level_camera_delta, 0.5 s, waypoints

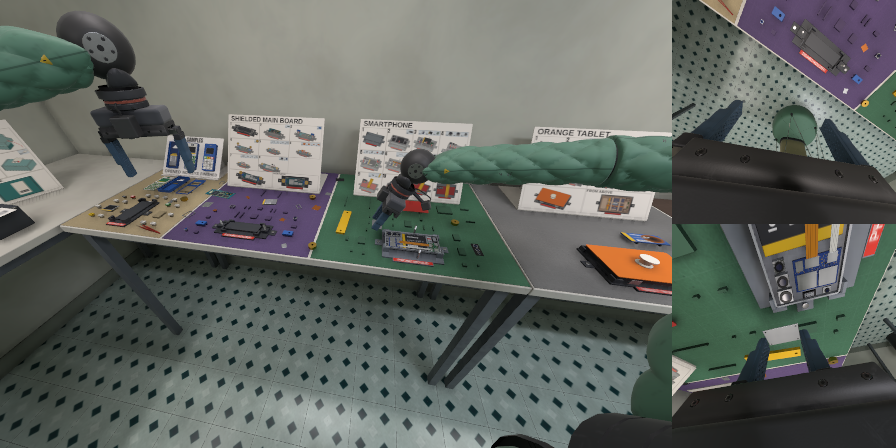R 129 430 566, -40 91 8, -18 1 -98, 43. L -385 207 463, 0 100 0, 98 0 17, 110. Base. Camera 486, 0 62 79, 100 0 0

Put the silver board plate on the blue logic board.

R547511443499500500498 L501499500500500500500 B500500500
